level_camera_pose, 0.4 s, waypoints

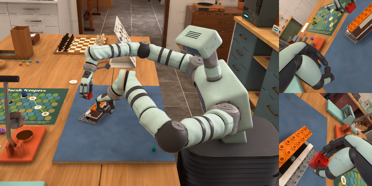R -232 652 1115, 1 100 0, -40 1 -92, 26, tips 13 19 104, 21 58 105, 5 58 105. L -120 607 886, 0 100 0, 94 0 -33, 0, tips 15 -31 90, 16 -48 92, 5 -36 62. Base. Camera 775, 2 50 87, 100 -3 0
R442663529501600500460501408026t500500500i500500500m500500500 L470652472500600500594500467000t500500500i500500500m500500500 B500500500

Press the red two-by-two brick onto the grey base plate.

R441679527500600500462500407011t502519495i499489497m500491497 Lm500500501
